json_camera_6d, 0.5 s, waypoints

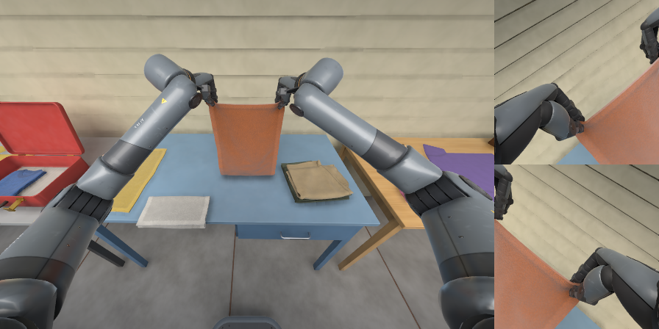R 119 -227 610, -15 38 91, -17 -92 36, 0, tips 15 37 124, 24 51 125, 6 52 126, -13 47 121. L -124 -236 604, 18 37 91, -20 92 -33, 0, tips 15 -37 124, 24 -49 125, 6 -50 125, -13 -48 121. Base. Head 0 43. Camera 1508, 0 -73 -68
{"right": {"position": [0.119, -0.227, 0.610], "rotation": [-0.973, 0.101, -0.205, -0.171, -0.919, 0.356], "gripper": 0.000, "thumb": [0.015, 0.037, 0.124], "index": [0.024, 0.051, 0.125], "middle": [0.006, 0.052, 0.126], "ring": [-0.013, 0.047, 0.121]}, "left": {"position": [-0.124, -0.236, 0.604], "rotation": [0.963, 0.128, -0.238, -0.204, 0.920, -0.334], "gripper": 0.000, "thumb": [0.015, -0.037, 0.124], "index": [0.024, -0.049, 0.125], "middle": [0.006, -0.050, 0.125], "ring": [-0.013, -0.048, 0.121]}, "base": [0.000, 0.000, 0.000], "head": [0.000, 0.750]}

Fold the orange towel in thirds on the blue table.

{"right": {"position": [0.118, -0.161, 0.584], "rotation": [-0.973, 0.103, -0.206, -0.171, -0.921, 0.349], "gripper": 0.000, "thumb": [0.021, 0.068, 0.110], "index": [0.022, 0.031, 0.116], "middle": [0.006, 0.041, 0.120], "ring": [-0.012, 0.048, 0.121]}, "left": {"position": [-0.125, -0.168, 0.579], "rotation": [0.962, 0.128, -0.239, -0.205, 0.922, -0.330], "gripper": 0.000, "thumb": [0.021, -0.068, 0.110], "index": [0.022, -0.031, 0.116], "middle": [0.006, -0.040, 0.120], "ring": [-0.013, -0.048, 0.121]}, "base": [0.000, 0.000, 0.000], "head": [-0.001, 0.750]}
